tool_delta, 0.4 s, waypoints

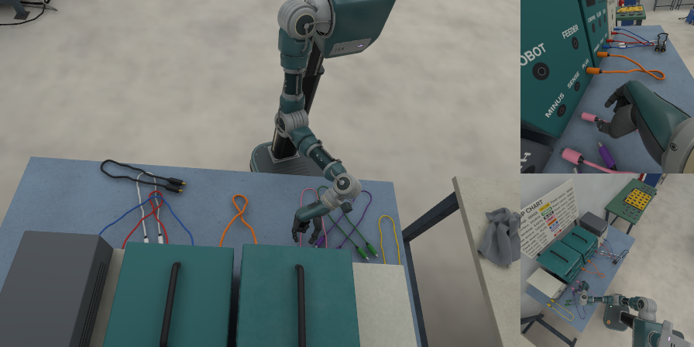R 224 1044 344, -6 76 -64, -100 0 10, 18, tips 15 24 124, 15 69 125, 7 44 75, -10 40 66, -21 39 60. Base. Camera 1108, 7 87 49, 100 -8 0

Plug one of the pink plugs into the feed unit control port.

R500501513t499500501i500500500m500500500r499500500l500500500
